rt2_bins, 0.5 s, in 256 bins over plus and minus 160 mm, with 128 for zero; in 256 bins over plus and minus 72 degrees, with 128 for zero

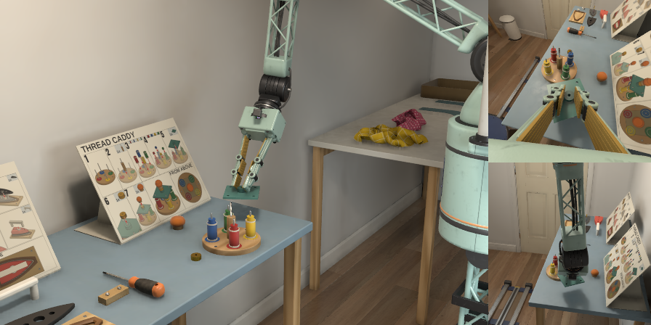R 630 373 122, -11 66 -74, 99 16 0, 25. Base. Camera -423 1753 713, 58 -76 -29, -80 -60 -1

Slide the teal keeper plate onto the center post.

0 94 193 161 128 128 95 255 128 128 128
